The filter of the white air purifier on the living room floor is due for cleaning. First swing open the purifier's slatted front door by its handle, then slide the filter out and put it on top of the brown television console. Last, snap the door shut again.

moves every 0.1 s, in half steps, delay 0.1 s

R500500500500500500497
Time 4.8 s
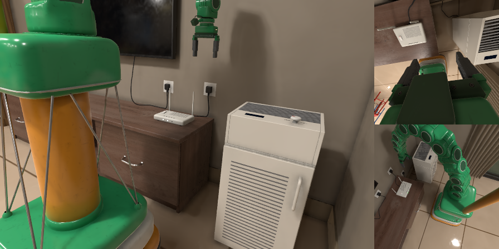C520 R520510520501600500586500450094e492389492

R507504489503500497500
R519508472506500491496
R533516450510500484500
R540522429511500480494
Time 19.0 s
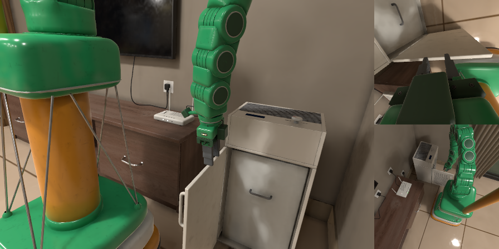C520 R525583401514598516455521413036e530453393

R592550520515504479500
R589552522515504481497
R586558521513504482500
R581562522513506482500
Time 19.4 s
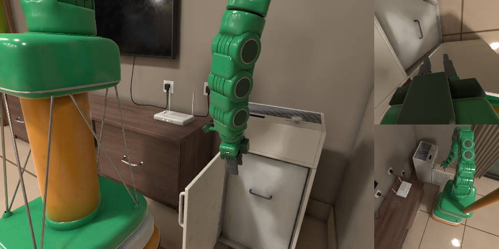C520 R546594406527592528457537418034e534466384

R576568525514506485500
R570570525513506487497
R554572525513506487500
R544562523513504487500
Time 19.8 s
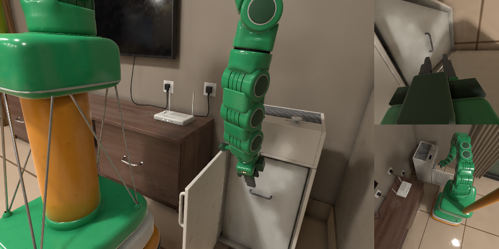C520 R563609411537586536458550424031e538485383

R528550519511502490500
R519530513508504494500
R507514506
hold
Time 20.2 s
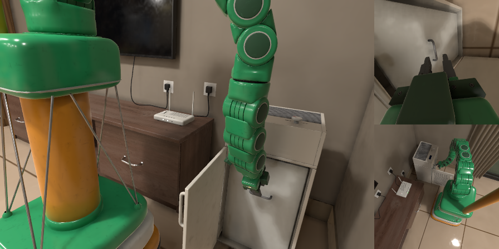C520 R570620416542580542460558429031e537500383

R500500498
hold
R500500500
hold
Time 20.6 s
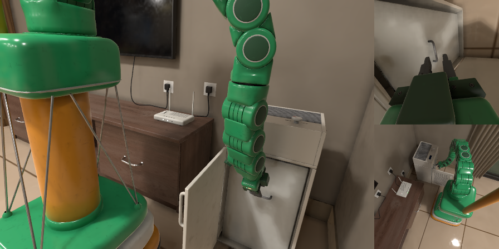C520 R571620416543580542460559430031e537500382

R500500498
hold
hold
R506514510
R513530522500500500497
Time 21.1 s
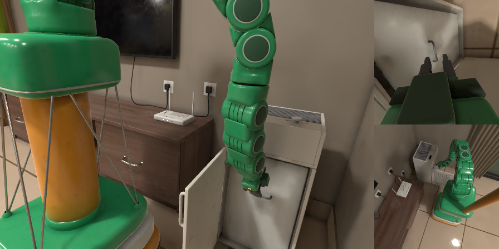C520 R571621416543580542460559430031e537500382

R517542531
R516550535
R517546533
R516536527
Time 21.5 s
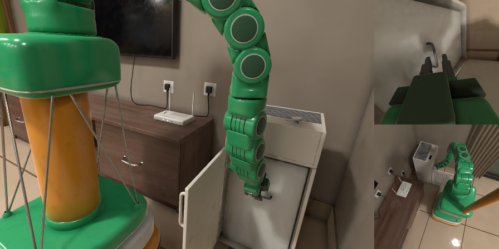C520 R575630423543580542460559430028e537510388

R509532521498500500500
R509528514498500500494
R510520511
R508516508500500500496
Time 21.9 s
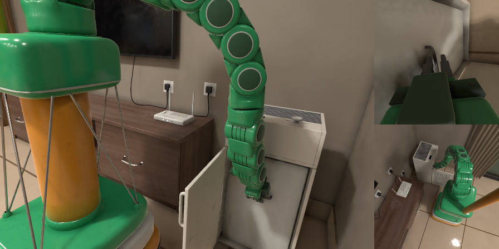C520 R578637427543580542460559429022e537517392

R506514508
R504512507
R503508505
hold
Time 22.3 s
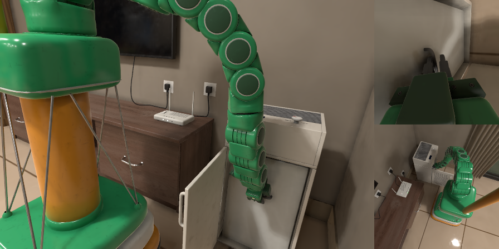C520 R580639428543580542461559429018e537520393

R501506504500502500496
hold
hold
R498508500500500500486
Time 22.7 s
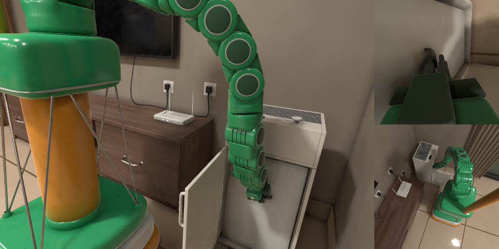C520 R580639429544579542461559430014e537521393

hold
R500510502
hold
hold
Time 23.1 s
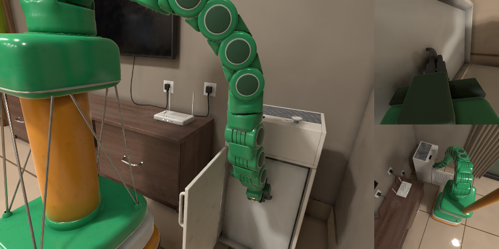C520 R580639429544579543462560429007e537520393

hold
R488508483
R476506463
R473504452499502504500
R470500447
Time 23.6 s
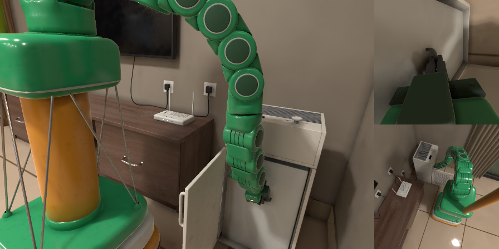C520 R578639425545579543462560430007e536521390

R467496442492500506500
R466492438487500509500
R473488440481498512500
R479486443476498515500
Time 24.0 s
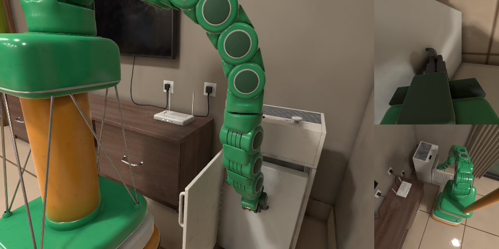C520 R570639412541583538459554426007e534517382

R479482443473498516500
R475482442471498516500
R479480441470498513500
R484478447472498514500
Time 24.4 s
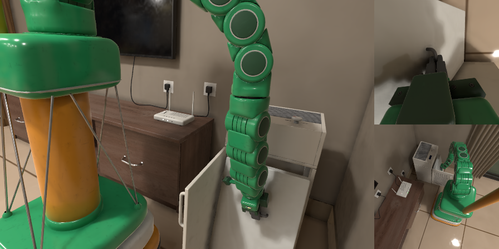C520 R565636399530593521456534417007e538507384

R487480460476500513500
R490486473484500508500
R495492486
R501494496
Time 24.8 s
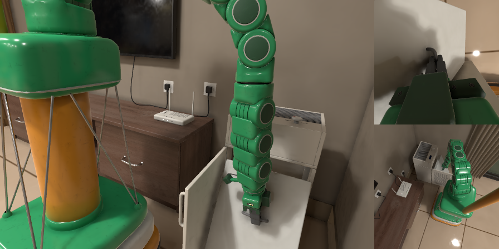C520 R562632390522597505454515412007e540501389

hold
hold
R502476490498500501500
R505452481
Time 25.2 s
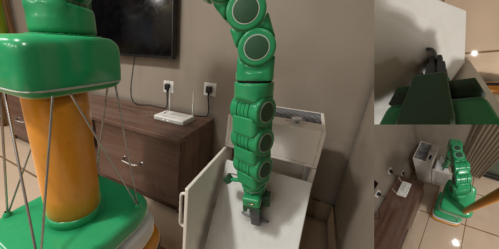C520 R562632389522597504454514412007e540500389

R511428474498502501500
R511412470497502503500
R509402471495502505500
R510394476495502505500
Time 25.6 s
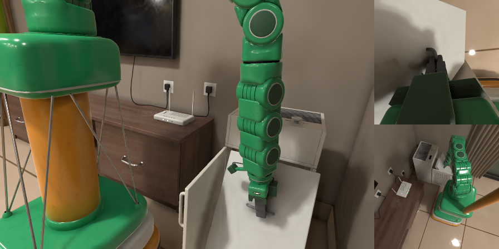C520 R563618384519598502453511413007e541486385

R507394489495502505500
R503396495493502504500
R504394501491500504500
R500394508488498505500
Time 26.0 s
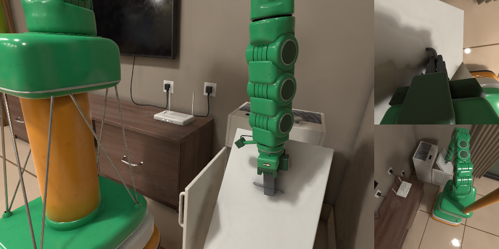C520 R564594381516599497451505413007e542462385

R503392521485496504500e496398575
R502394527480494505500e494404599
R503398532474492506500
R502404542470490505500
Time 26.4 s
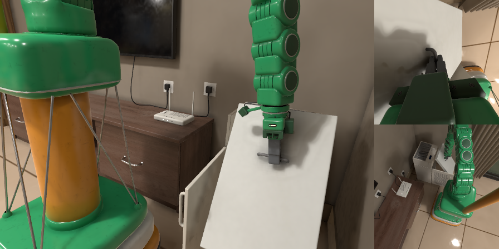C520 R564571385512598486454493412007e541440399

R501410546468490507500
R500418551465490508500
R495424556464492506500
R489430561462492505500
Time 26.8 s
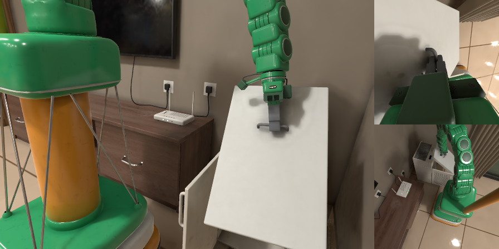C520 R564551395509593464461470413007e536427428

R481434569462494505500
R473438578464498506500
R463448584468504505500
R456458588477508503500
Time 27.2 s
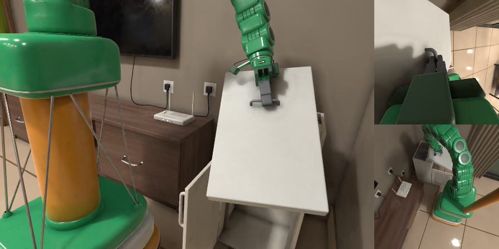C520 R560537410508581441465447423007e526423459

R451466591485512503500
R445476592491518502500
R440484593496520499500
R437490590500520498500
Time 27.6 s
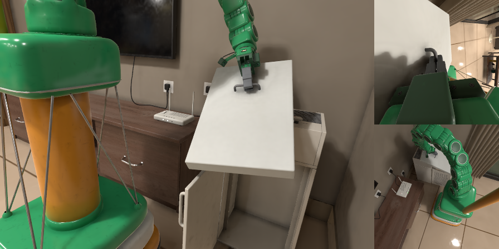C520 R549530430499573432459438433007e518422478

R435492589502522499500
R435496591504522499500
R431498590506522499500
R429500590508524500500
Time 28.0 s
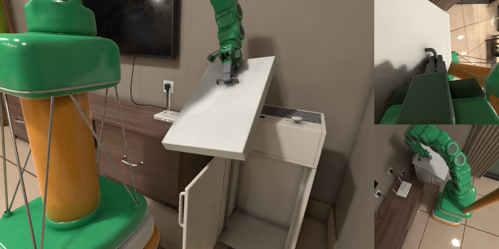C520 R535529450489575435448440439007e511419490

R427500589508524500500
R427502587510524502500
R425502587510526502500
R423502586507526504500
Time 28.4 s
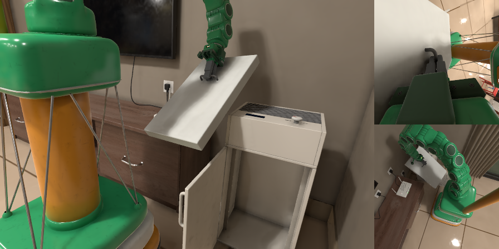C520 R519529470477580444438444445007e506416498

R420502583507524504500
R419504581507524504500
R417504579507526506500
R417500581506526508500
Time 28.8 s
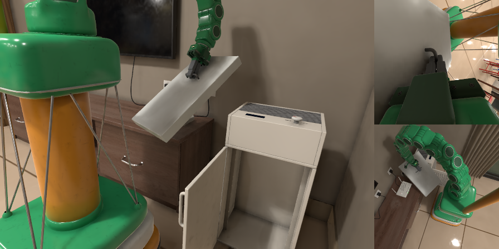C520 R502531488465583456429446454007e500415504

R415500578504526509500
R416504576504526509500
R414506576504524507500
R414504576504524507500
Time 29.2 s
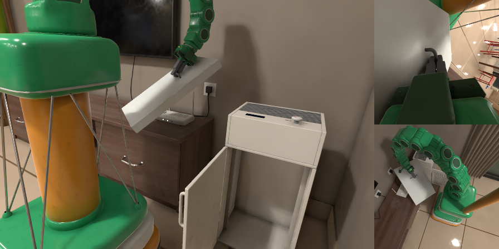C520 R483532506453582468424444467007e495415509

R414506574502524509500
R412508573502524511500
R413508571502524509500
R413508569500524508500
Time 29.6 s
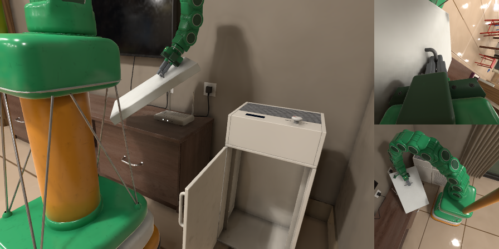C520 R464534523444580480422441479007e488418515

R413510571500524510500
R413512571500522508500
R413514569500522508500
R415514570500522508500
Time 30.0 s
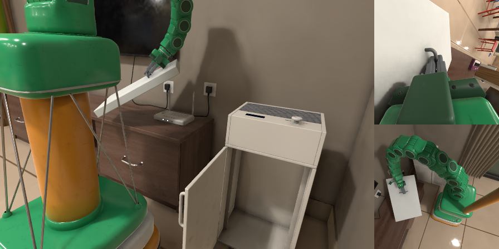C520 R445537539437577492423437493007e480422522

R415514570500522508500
R417516570498522510500
R419520571498522510500
R419524571498522510500
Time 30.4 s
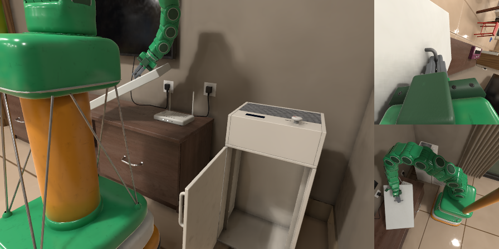C520 R426541555432574503427432506007e470429529

R418528566498520510500
R420532567497520512500
R424538568497520512500
R428546567497518514500
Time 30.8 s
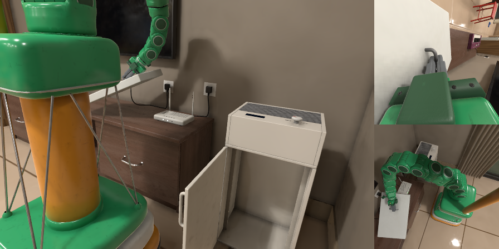C520 R408548570429569513434427518007e459439537

R434558560499518514500
R444564554501516515500
R457568541499512512500
R473568526500510508500
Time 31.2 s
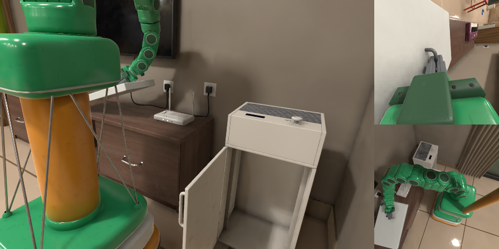C520 R393560584424561521445421527007e449457545

R487566511
R497562505
R500556500
R500544498
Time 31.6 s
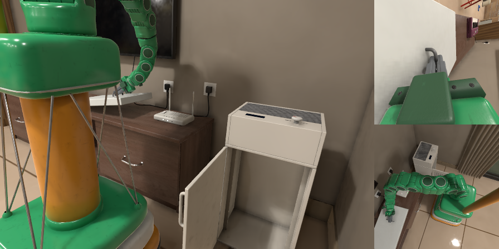C520 R389575589422558524449419529007e444474547

R500538498
R500536498
R500534498
R500528500e489532495
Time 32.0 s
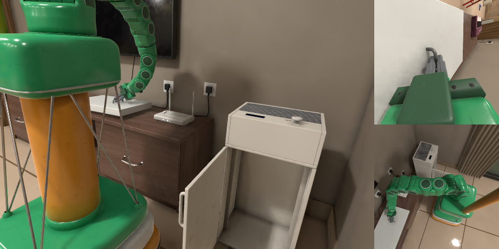C520 R389584588422558525449419529007e442483547

R500518498
hold
hold
R500498500500500500500
hold
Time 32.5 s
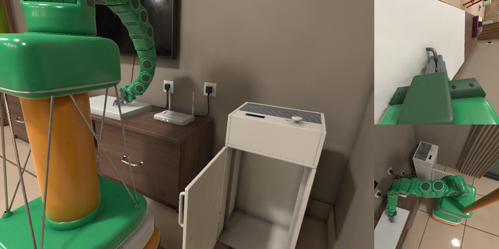C520 R389587589422558525449419527007e441486547

hold
hold
hold
hold
R500500500500500500510
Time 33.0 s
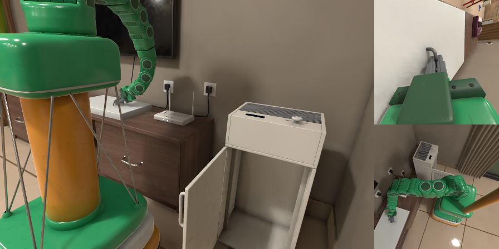C520 R389587589422557526448418526007e441486547

R500500500500500500506
hold
R502504499
R502502499498502500500
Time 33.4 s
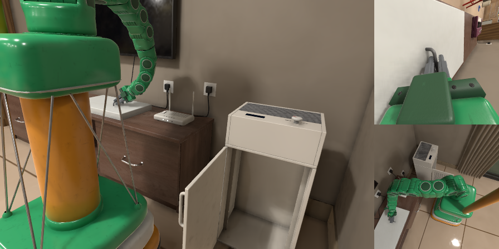C520 R389587589422557526449418526012e441486547

R505498495494502501500
R512490493494502501505
R525480490
R539468483499500498505
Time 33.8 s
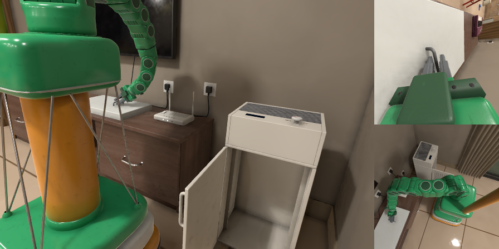C520 R391585588422558525449419529017e442485547

R546460472498500493500
R546456456497496489508
R549456434497492485500
R553460418498486483507
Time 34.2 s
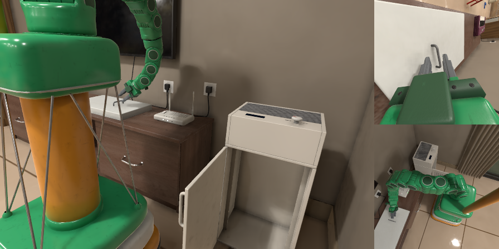C520 R401577579426563524444423530031e452473543

R553470408496482483500
R554478406498480481500
R549488399500476484500
R551494399501476486500
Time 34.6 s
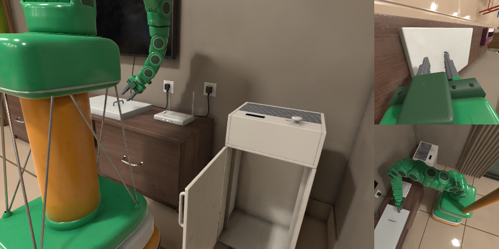C520 R413572559433573516431432523038e464459534

R550502397499476487500
R551506399498474489503
R550506397500474490500
R552508397500476490500
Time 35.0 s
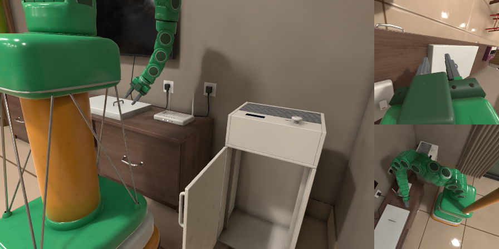C520 R425572536438578506422438509041e475454525

R551510399500476492500
R549512399500476492500
R551514401500476492500
R553514402500476492500
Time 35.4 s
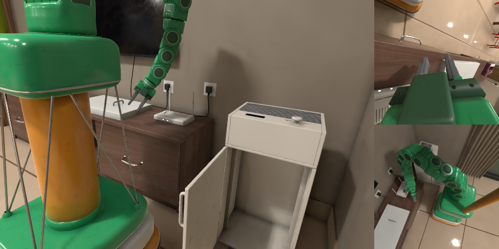C520 R436575514444583498418444495041e487454514

R551516399500476492500
R549518399500476492500
R549518401502476492500
R553518402502476490500
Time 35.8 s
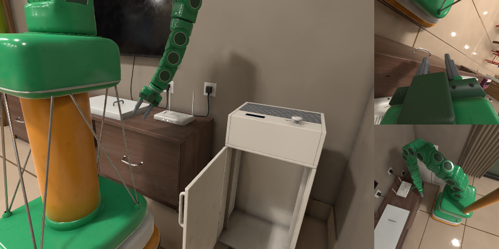C520 R447579492449586491417448480041e497457503

R553518402502476490500
R549516401502476492500
R551518401502476490500
R551520401502476490500
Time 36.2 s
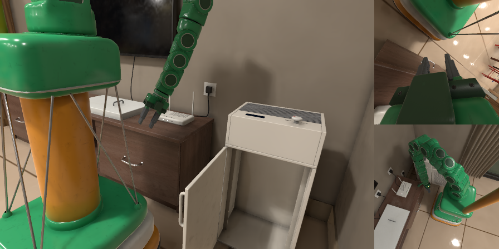C520 R458583470456589486419454464041e507460489

R551520401502476490500
R551518401503478488500
R549518401503476488500
R549520401503476488500
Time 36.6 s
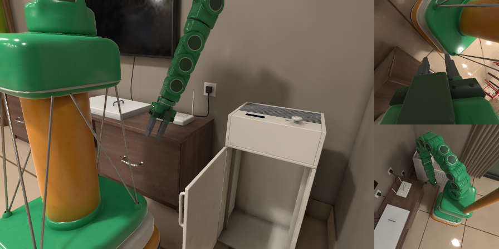C520 R470587448466592483422462449041e516464473

R549520401505476489500
R549518401505476487500
R548518403504476484500e512518435
R548518403504474484500e505518435
